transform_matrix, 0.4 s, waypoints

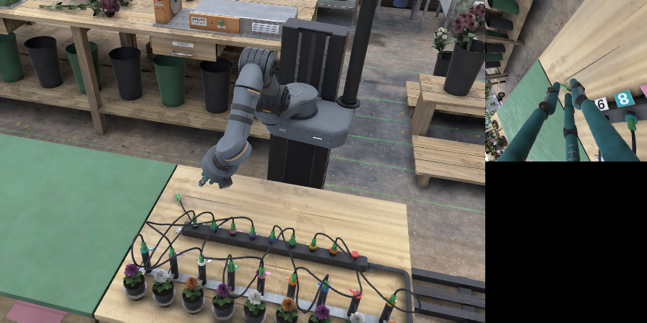R 474 -185 930, -35 -46 -82, -31 88 -37, 26. Base. Camera 1415 286 1861, -73 -27 -63, -36 93 2
matrix: -0.887 -0.307 -0.346 0.474 -0.123 0.878 -0.464 -0.185 0.445 -0.369 -0.816 0.930; gripper: 0.026
base: 0.000 0.000 0.000

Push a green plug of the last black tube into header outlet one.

matrix: -0.773 -0.562 -0.294 0.493 -0.334 0.755 -0.565 -0.255 0.539 -0.339 -0.771 0.901
base: 0.000 0.000 -0.001
